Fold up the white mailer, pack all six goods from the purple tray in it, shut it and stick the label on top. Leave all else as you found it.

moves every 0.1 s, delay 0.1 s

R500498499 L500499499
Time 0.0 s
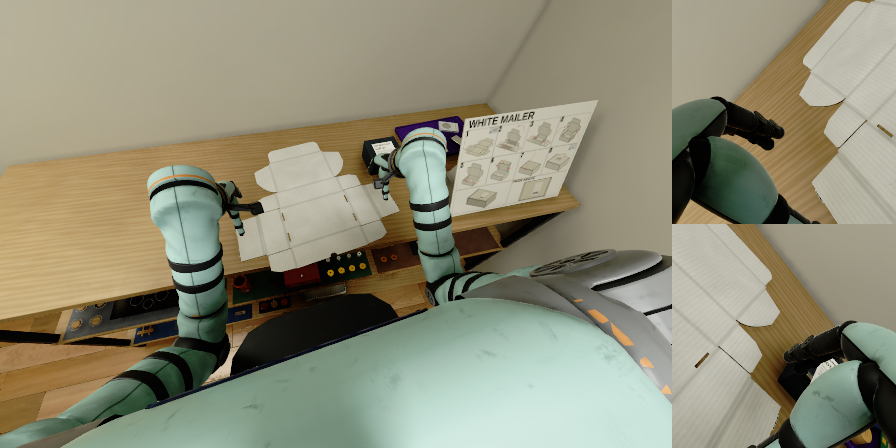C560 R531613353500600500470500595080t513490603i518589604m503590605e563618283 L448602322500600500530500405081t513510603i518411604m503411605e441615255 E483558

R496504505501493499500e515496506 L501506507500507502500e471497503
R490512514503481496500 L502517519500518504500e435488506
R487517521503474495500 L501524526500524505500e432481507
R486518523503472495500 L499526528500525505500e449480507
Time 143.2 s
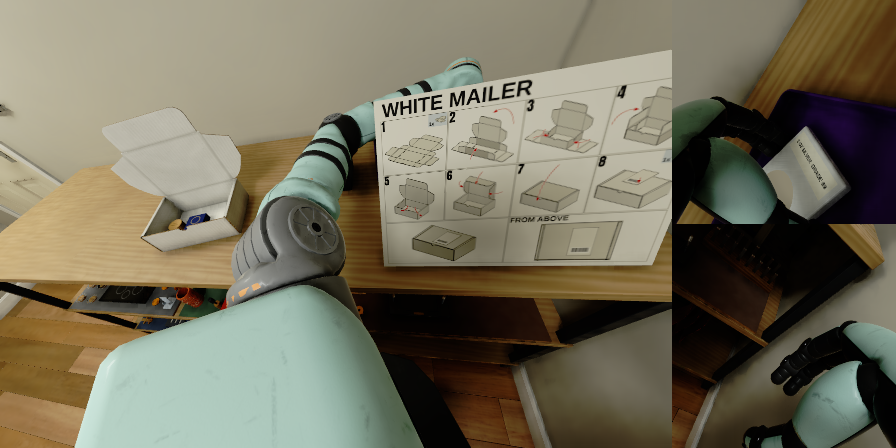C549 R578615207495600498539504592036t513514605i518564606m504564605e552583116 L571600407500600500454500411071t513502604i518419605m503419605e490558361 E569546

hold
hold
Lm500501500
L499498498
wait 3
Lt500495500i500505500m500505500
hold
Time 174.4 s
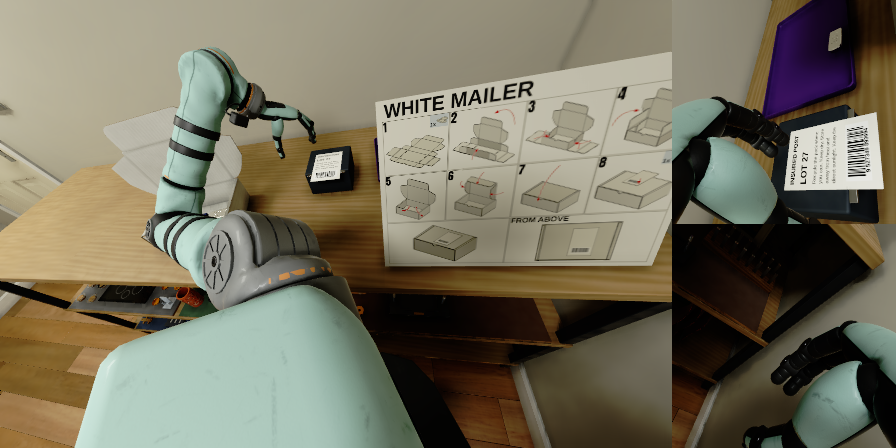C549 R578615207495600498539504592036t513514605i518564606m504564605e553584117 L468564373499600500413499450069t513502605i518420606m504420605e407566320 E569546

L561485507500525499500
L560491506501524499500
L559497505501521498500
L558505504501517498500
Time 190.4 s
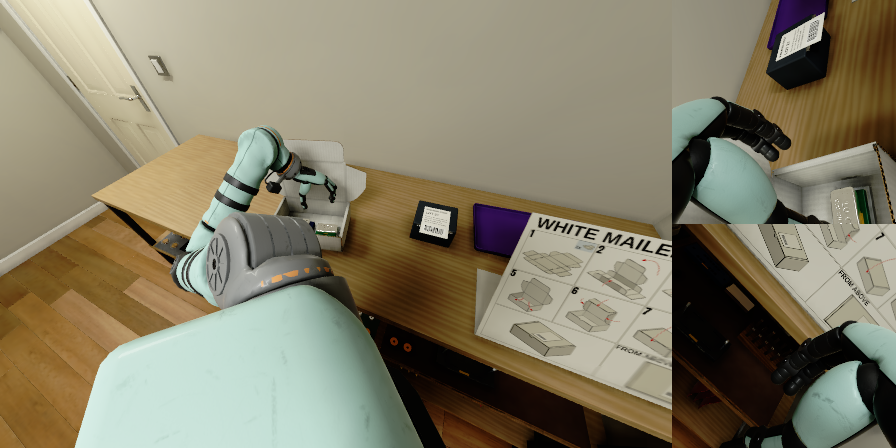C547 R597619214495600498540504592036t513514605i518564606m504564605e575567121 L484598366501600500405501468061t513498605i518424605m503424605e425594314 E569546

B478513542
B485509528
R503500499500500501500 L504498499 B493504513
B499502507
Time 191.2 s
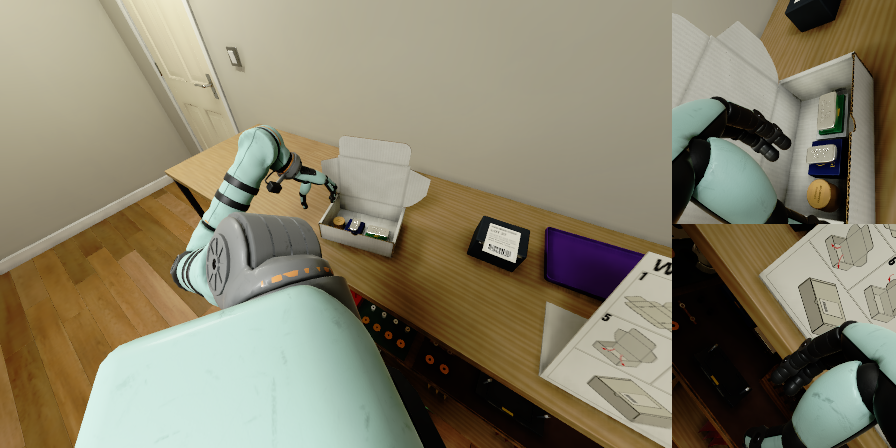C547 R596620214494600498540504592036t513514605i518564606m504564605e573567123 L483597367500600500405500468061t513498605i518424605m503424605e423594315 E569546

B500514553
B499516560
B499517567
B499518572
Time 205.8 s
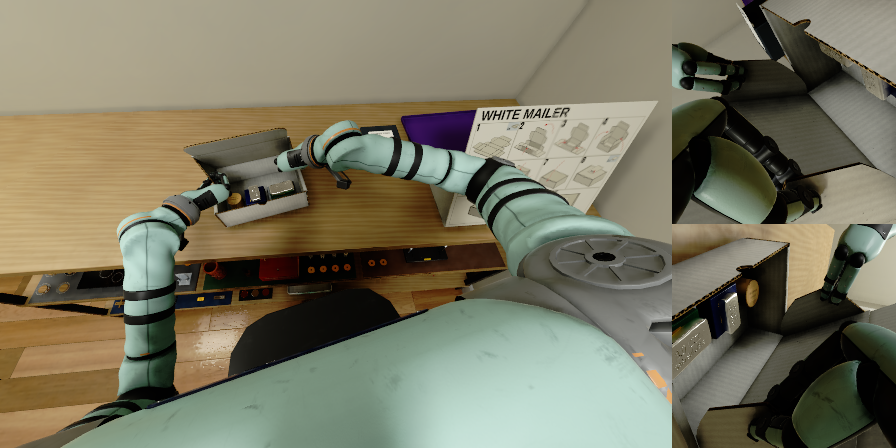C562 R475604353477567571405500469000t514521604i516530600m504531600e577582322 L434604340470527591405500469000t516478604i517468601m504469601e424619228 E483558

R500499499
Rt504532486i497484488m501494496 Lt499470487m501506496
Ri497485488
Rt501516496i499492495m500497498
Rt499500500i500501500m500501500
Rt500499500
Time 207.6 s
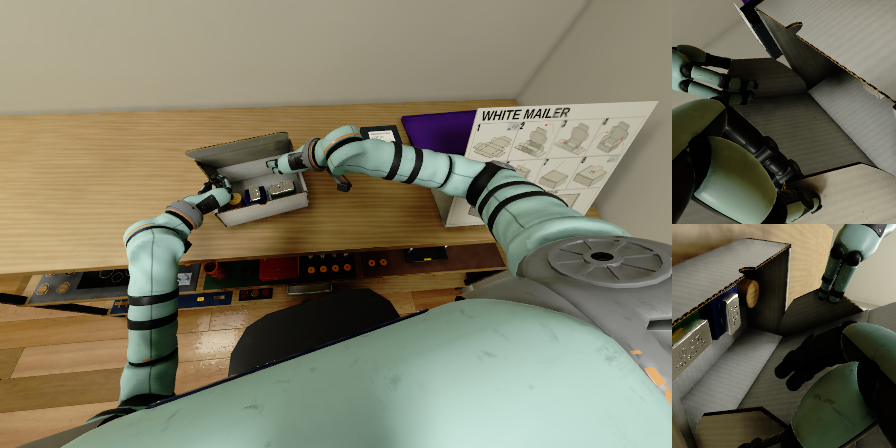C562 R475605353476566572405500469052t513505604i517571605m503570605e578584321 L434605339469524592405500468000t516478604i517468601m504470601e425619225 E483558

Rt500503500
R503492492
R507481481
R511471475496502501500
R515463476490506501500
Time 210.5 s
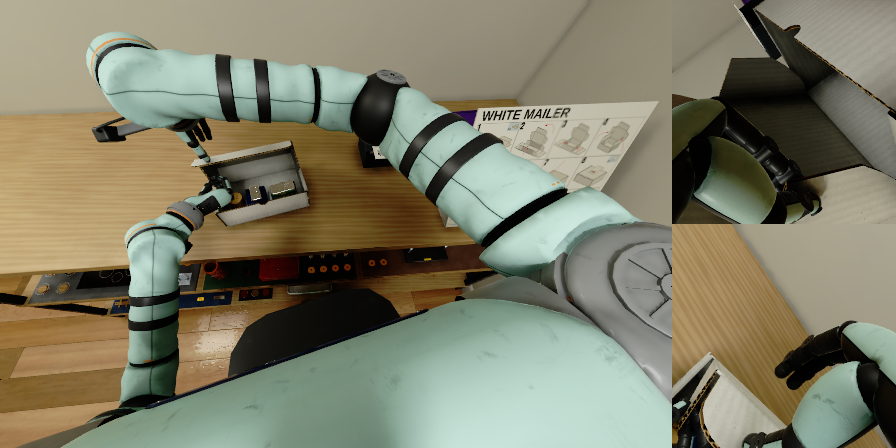C562 R438581340500600500469500595047t512511604i517571605m504571605e519549326 L434606339469525592405500468000t515479604i517469601m504470600e426619225 E483558

R502517498t502495501
R501517500
R500516503500500500500t502496500
R500515506499500500500
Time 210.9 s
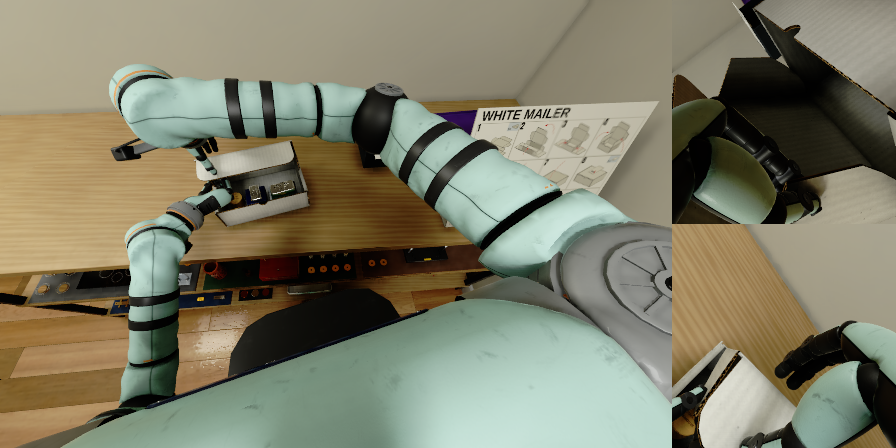C562 R438589339500600500469500595050t512508605i517571605m504571605e520553325 L434606339469525592405500468000t515479604i517469601m504470600e426619225 E483558

R499513508496500499500
R498510510493500498500
R499506508494500498500t501507500i500495500m500498500
R500503504497500499500t501510500
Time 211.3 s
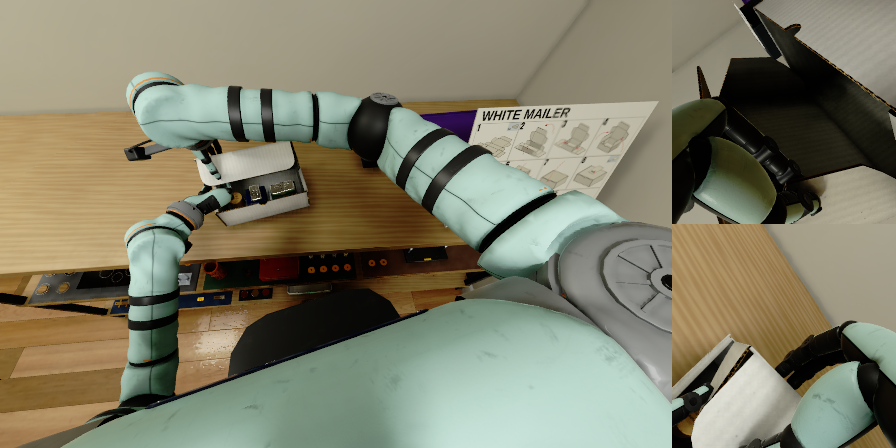C562 R437594342502600493469507595056t512502604i517571605m504571605e518555324 L434605339469524592405500468000t515479604i517469601m504470600e426619225 E483558

Ri500496500
hold
Lt496471489i497516488
Lt497485497i499508495m501504497
Lt500501500i500499500m500499500
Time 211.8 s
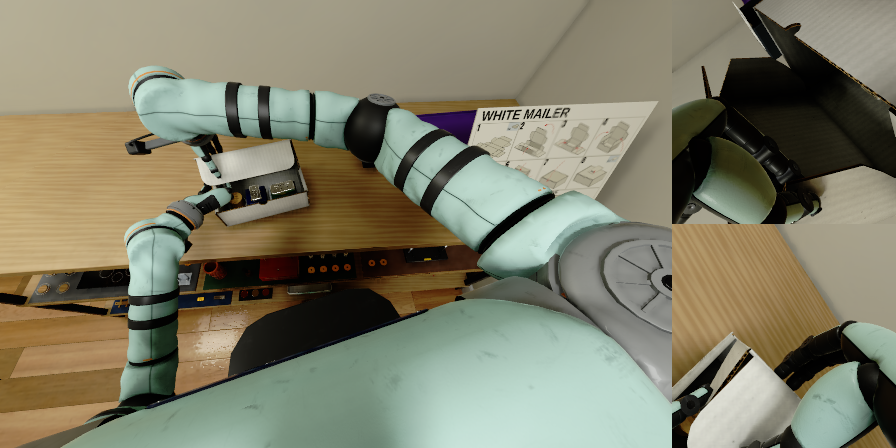C562 R437595343503599490469510594055t512502604i517569605m503570605e518555324 L434605339469524592405500468000t515479604i517469601m504470600e425619226 E483558

hold
Lt500501499i500499501m500498500
Lt499501499i500498501m500498500
Lt499502499i500497501m500496500
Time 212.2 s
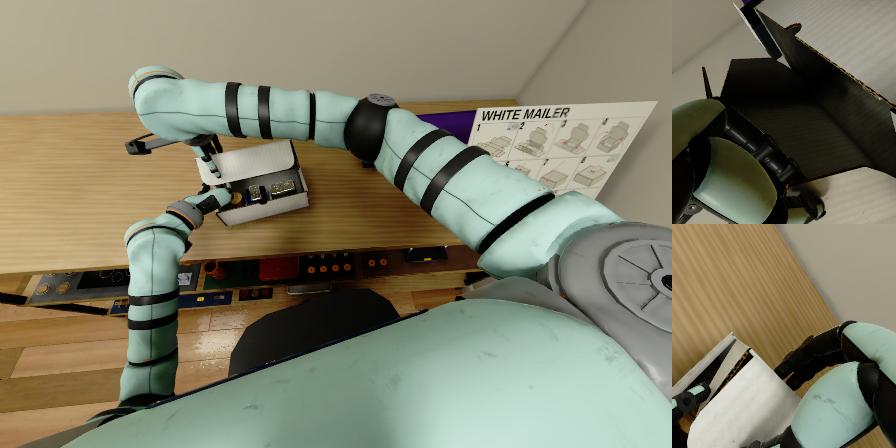C562 R436595343503599491469510594055t512501604i517569605m503570605e518555324 L434605339470524592405500469002t515483604i517467602m504469600e425619226 E483558

Lt498505500i501484502m499482504
Lt498503501i501482503m500475505
Rt500510500 Lt497501501i501482503m500477503
Lt497498501m500480501
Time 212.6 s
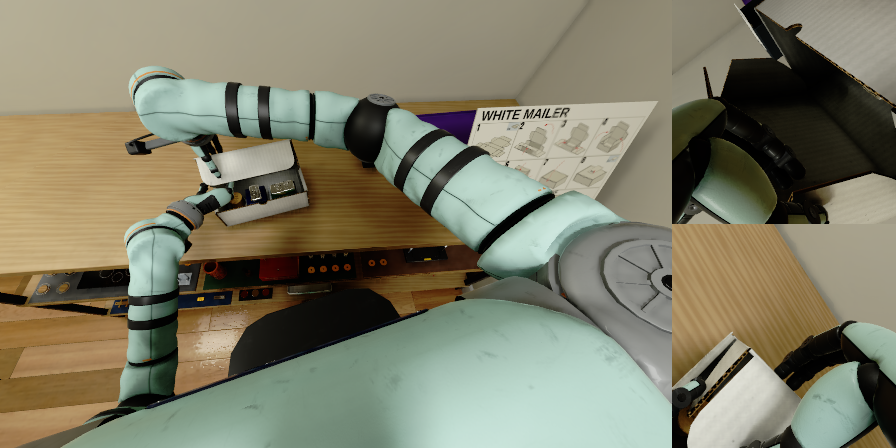C562 R436595344503600491469510594055t513502604i517569605m503570605e517555324 L434605339470524592405500469025t514488604i517452604m504449604e425619226 E483558

Lt497496500m499487500
Lt500486499i500505499m499501501
L503500494t501478496i500511497m499511499
L505503486t502471492i499516494m500515498
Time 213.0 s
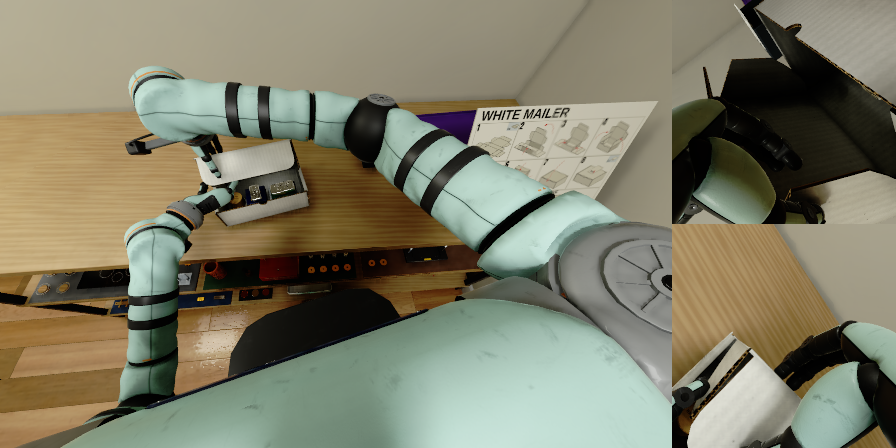C562 R436595343503600491469510594054t512502604i517569605m503570605e518555324 L434605339470524592405500469027t513483605i518449605m503438605e425619226 E483558

L500503480t503473490i499515494m500512497e501501480
L489500478t500506503i500488503m500499502e493498478
R501500500 L478498479t499512504
Rm500499500 L470497479m500494502
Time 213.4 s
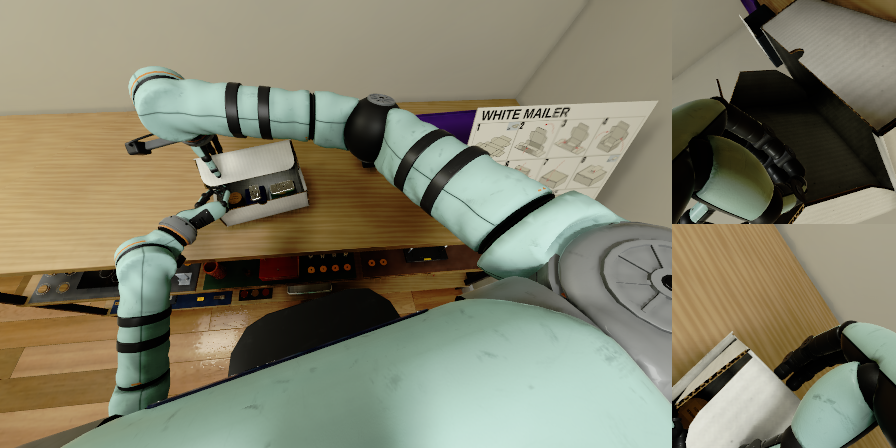C562 R436595343503600491469510594052t512504604i518569605m503569605e517555324 L431606330470524592405500469005t513468602i517453604m503448604e424619217 E483558

L476496485
L490497493m500499500
Rt501508501 L499498499
hold
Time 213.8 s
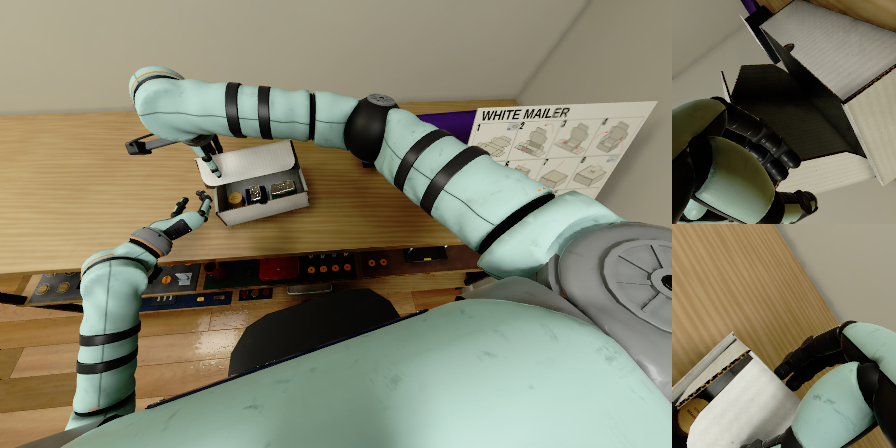C562 R437595344503600491469510595052t512504604i517569605m503569605e518555324 L423605325470524592405500469020t512477604i517444605m503444605e416615210 E483558

hold
hold
hold
L500499500
hold
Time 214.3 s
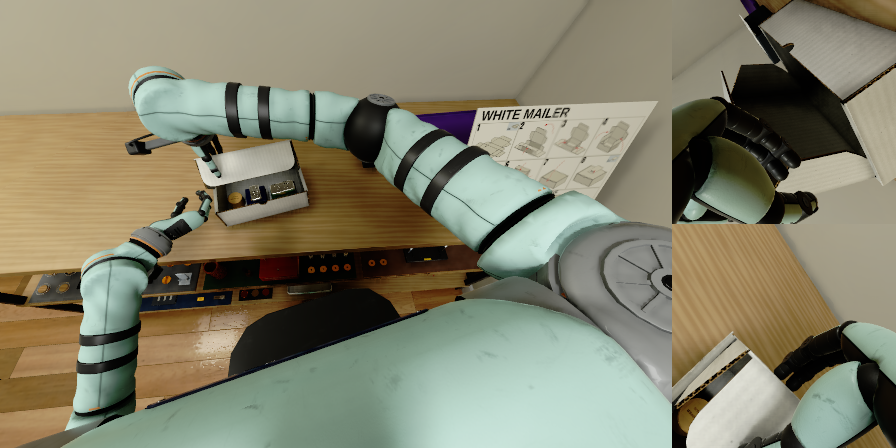C562 R436595343503599490469510594052t512504605i517569605m503569605e517555324 L423605325470524592405500469020t512477604i517444605m503444605e416615210 E483558

L501499500
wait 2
R501501500503500501500
R501502500506500502500
R501502501508500503500t501507500
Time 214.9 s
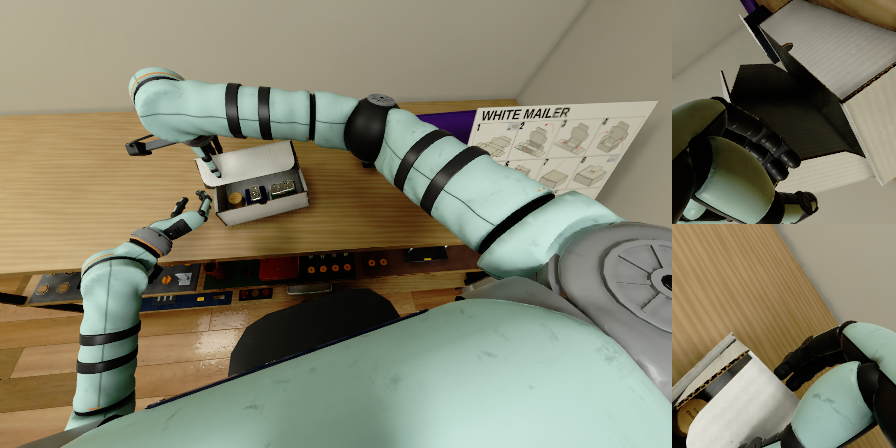C562 R436595343503600492469508595051t512504605i517568605m503569605e518556324 L423606325470524592405500469020t512477604i517444605m503444605e415615210 E483558

R501503501508500503500
R501503501507500502500
R501503501507500502500
R501502501508500503500
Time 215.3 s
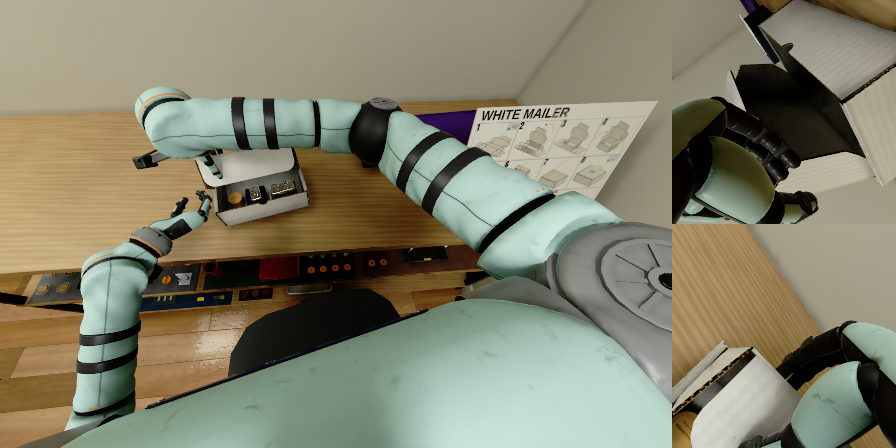C562 R436596344499600503469496595049t512506605i517567605m503569605e519557325 L423606325470524592405500469020t512477604i517444605m503444605e415615210 E483558

R501502501508500503500i500499500
R501502501508500502500
R501502501508500502500
R501502501508500502500
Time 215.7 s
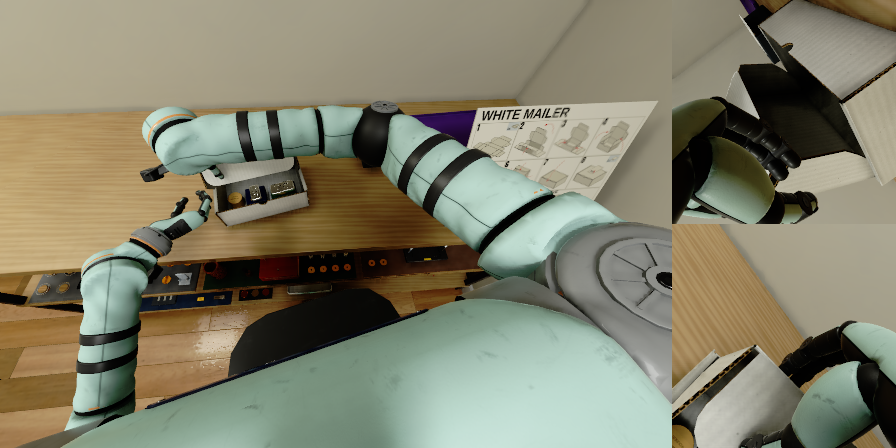C562 R436596344495599515469484594047t512508605i517566605m503569605e520559325 L423606325470524592405500469020t512477604i517444605m503444605e415615210 E483558

R501502501505500502500
hold
hold
R501499500
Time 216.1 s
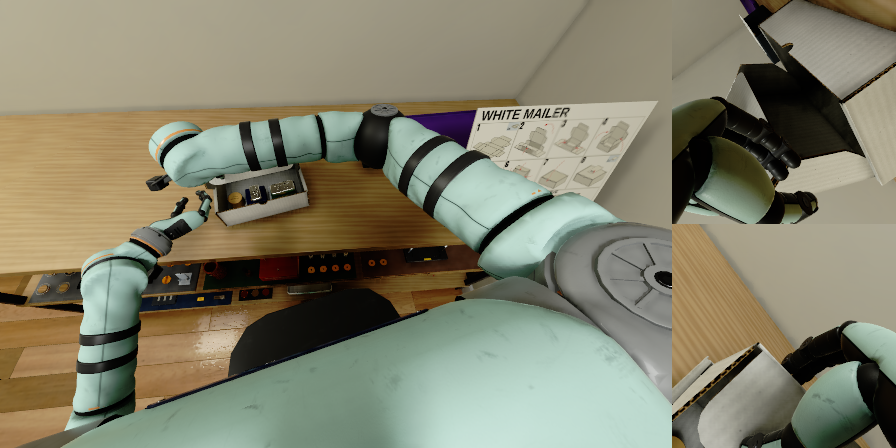C562 R436597345493597522469477592046t512509605i517566605m503569605e521560325 L423606325470524592405500469020t512477604i517444605m503444605e415615210 E483558

hold
R501499500t501507500i500496500m500496500
hold
hold
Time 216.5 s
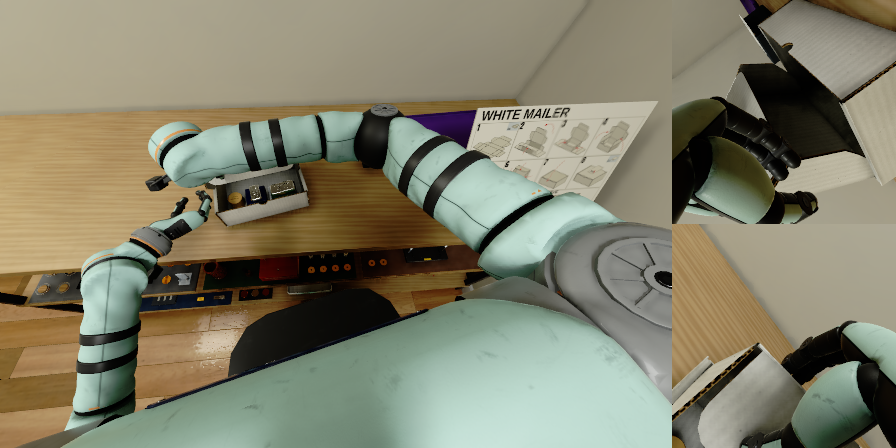C562 R436597344493597522469477592044t512509605i517565605m503568605e521560325 L423606325470524592405500469020t512477604i517444605m503444605e415615210 E483558

hold
R501501502502500500500i500498499
R502502503504500501500
R502502503505500502500
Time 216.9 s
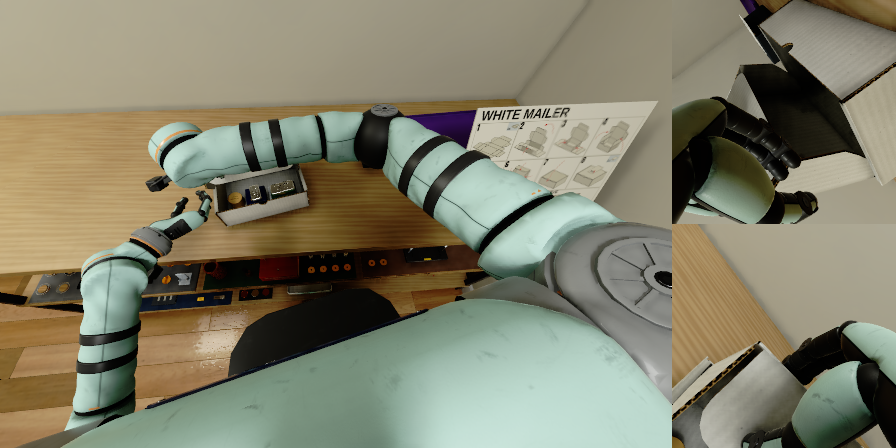C562 R436597345492597523469476592040t512511605i517564605m504565605e521560325 L423606325470524592405500469020t512477604i517444605m503444605e415615210 E483558

R501502502506500502500
R501501502505500501500t500503499
Rt500503499
hold
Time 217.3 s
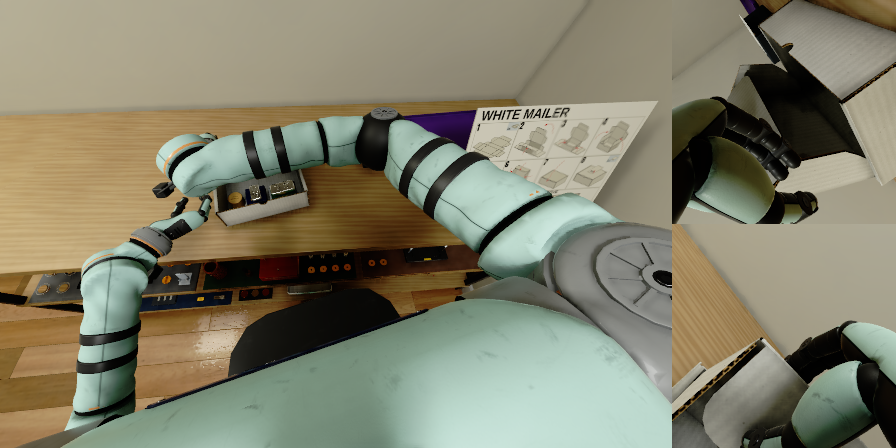C562 R436598346490595530470469590038t513513605i517562605m504565605e521561325 L423606325470524592405500469020t512477604i517444605m503444605e415615210 E483558

hold
R502501498497500499500t500502500
R503502496495500499500t500501500i500502500m500501500
R503502495495500498500t500498501i500503501m500502501
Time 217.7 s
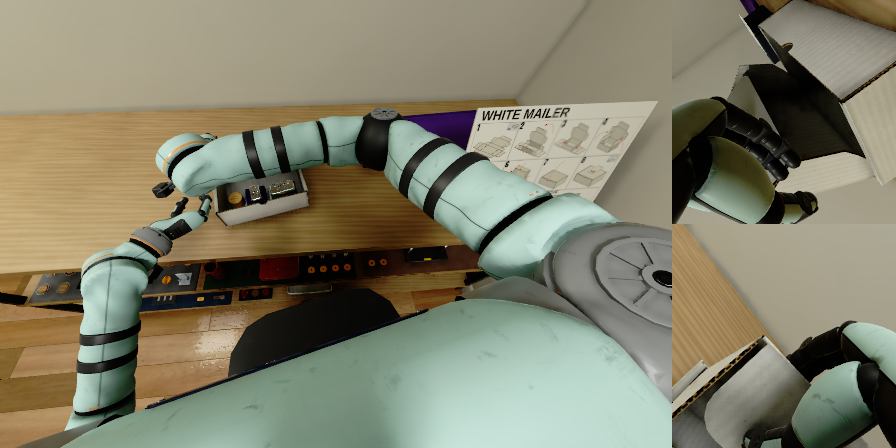C562 R436598345491596527470471591038t513513604i518564605m504565605e522561325 L423606325470524592405500469020t512477604i517444605m503444605e415615210 E483558

R504503493496500498500i500503501m500502501
R504507491499500500500i500502500m500502500
R505512490504500501500t499500500i500501500
R505514489507500502500
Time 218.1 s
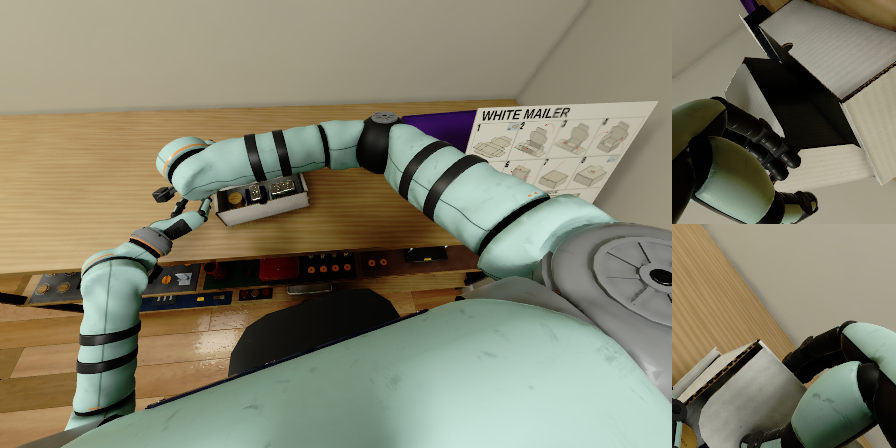C562 R437600341492597524469474592046t513510605i518568605m503568605e522563325 L423606325470524592405500469020t512477604i517444605m503444605e416615210 E483558

R505516490509501503500t499502500
R505516492510501503500e500511496
R504516493510500503500t500509500i500495500m500497500
R503515494508500503500
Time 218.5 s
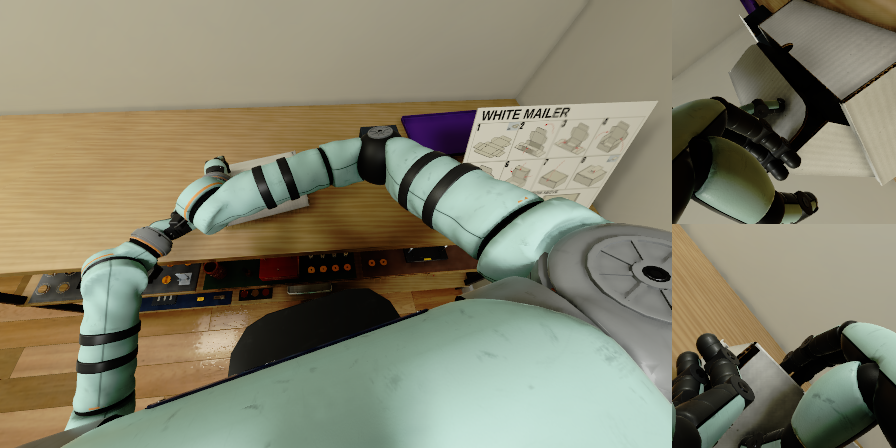C562 R439607337488592538472460587048t513508605i518569605m504569605e522568323 L423606325470524592405500469020t512477604i517444605m503444605e416615210 E483558

R503513495505500501500t500509499
R502509497498500499500
R501505499490500497500
R500503500485500495500t500505500
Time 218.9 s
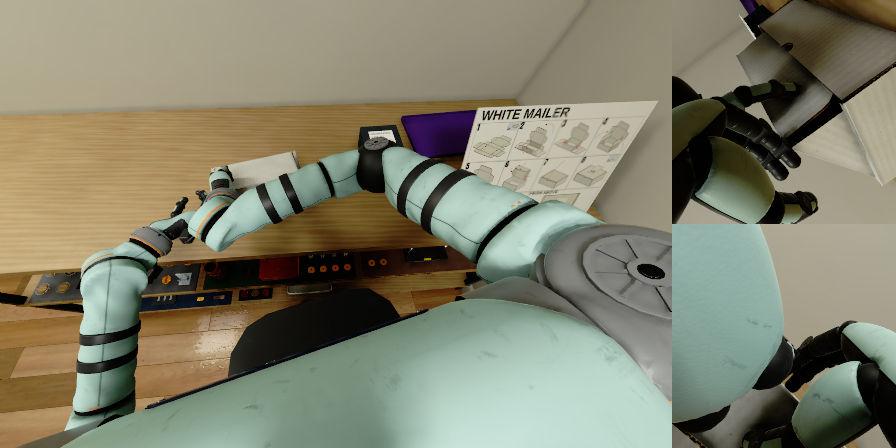C562 R439612335487591540472458586042t513512604i518567606m503568605e522572321 L423605325470524592405500469020t512477604i517444605m503444605e415615210 E483558

R500502501483500494500e499492503
R500503500482500494500
R501504500482500494500t501507499i500496499m500496500
R501505500483500494500t500505499
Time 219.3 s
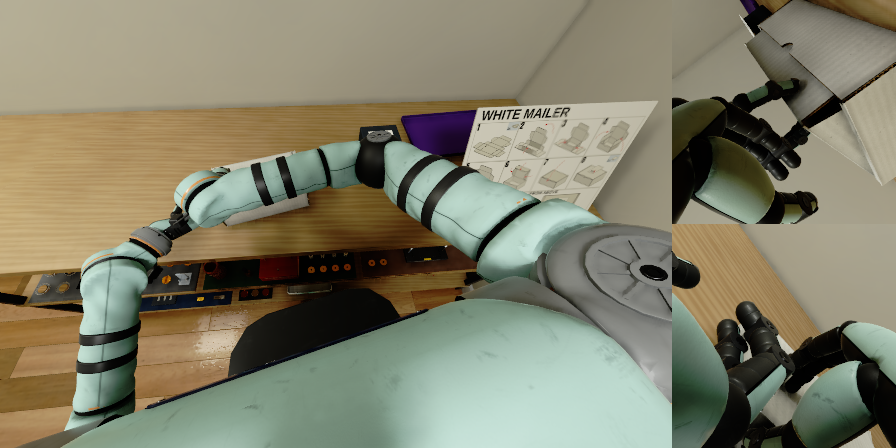C562 R439613335495599515469484594040t513514605i517566605m503567605e522569322 L423606325470524592405500469020t512477604i517444605m503444605e415615210 E483558

R501506500483500495500i500497500m500497500
R501507500482500495500t500502500i500499500
R501507501484500495500t500498500i500503500m500501500
R501504500490500497500t500494500i500505500m500503500
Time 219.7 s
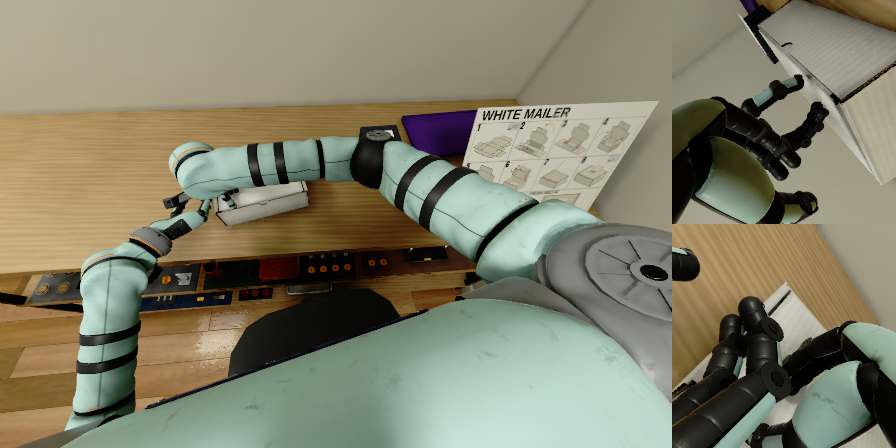C562 R439617334504599489469512594034t513517604i518563605m503564605e521569321 L423606325470524592405500469020t512477604i517444605m503444605e416615210 E483558

Ri500506500
Rm500503501
Ri501505501m500503501
Ri501505501
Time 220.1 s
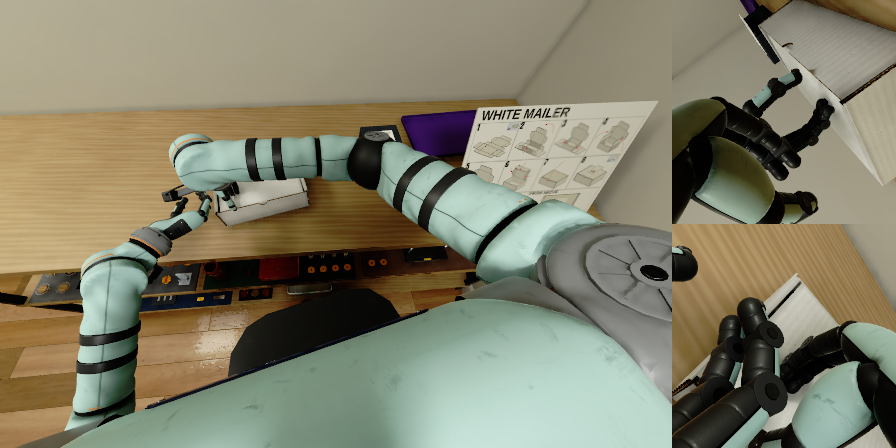C562 R439617334506598483469517594042t513512604i517566605m503567605e519569321 L423605325470524592405500469020t512477604i517444605m503444605e415615210 E483558

hold
R502498501500499500500t500503500i500499500m500498500 L500498501498500499500t500503500i500497500m500498500
R503486501501497500500t500505500i500496500m500495500 L496495504491500496500t500506500i500494500m500494500
R507472501503494499500e508485510 L492491508483499493500
R519473502508483498500t500505500i500495500m500495500 L491490509479499492500
